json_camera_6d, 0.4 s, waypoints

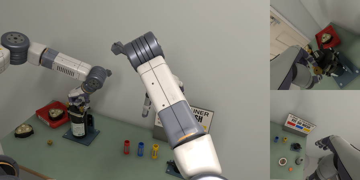R 67 42 716, -6 85 52, 67 -35 66, 96, tips 15 -12 123, 21 106 124, 4 106 125, -13 107 122, -28 104 102. L -243 79 1132, -6 85 52, 86 31 -41, 10, tips 15 -29 124, 16 -65 125, 7 -44 74, -9 -40 66, -21 -39 59. Camera 875, 6 -85 -52
{"right": {"position": [0.067, 0.042, 0.716], "rotation": [-0.743, -0.382, 0.550, 0.667, -0.351, 0.657], "gripper": 0.096, "thumb": [0.015, -0.012, 0.123], "index": [0.021, 0.106, 0.124], "middle": [0.004, 0.106, 0.125], "ring": [-0.013, 0.107, 0.122], "little": [-0.028, 0.104, 0.102]}, "left": {"position": [-0.243, 0.079, 1.132], "rotation": [0.515, -0.417, 0.749, 0.855, 0.312, -0.414], "gripper": 0.010, "thumb": [0.015, -0.029, 0.124], "index": [0.016, -0.065, 0.125], "middle": [0.007, -0.044, 0.074], "ring": [-0.009, -0.040, 0.066], "little": [-0.021, -0.039, 0.059]}}

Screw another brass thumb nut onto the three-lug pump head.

{"right": {"position": [0.067, 0.042, 0.716], "rotation": [-0.744, -0.382, 0.548, 0.666, -0.352, 0.658], "gripper": 0.096, "thumb": [0.015, -0.012, 0.123], "index": [0.021, 0.106, 0.124], "middle": [0.004, 0.106, 0.125], "ring": [-0.013, 0.107, 0.122], "little": [-0.028, 0.104, 0.102]}, "left": {"position": [-0.244, 0.078, 1.132], "rotation": [0.453, -0.440, 0.775, 0.890, 0.284, -0.358], "gripper": 0.000, "thumb": [0.019, -0.059, 0.112], "index": [0.020, -0.036, 0.113], "middle": [0.007, -0.044, 0.072], "ring": [-0.010, -0.040, 0.063], "little": [-0.021, -0.039, 0.056]}}
